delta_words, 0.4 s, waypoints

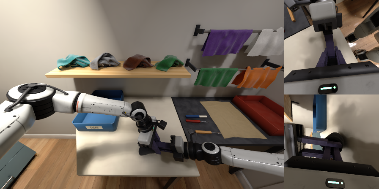R 45 513 229, -85 43 30, 40 90 -15, 8. L 85 511 214, 39 91 -14, -33 -1 -94, 28. Base. Head 0 38. Camera 576, 0 61 79, 100 0 0

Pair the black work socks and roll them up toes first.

R right 1 open 1 L right 0 close 1
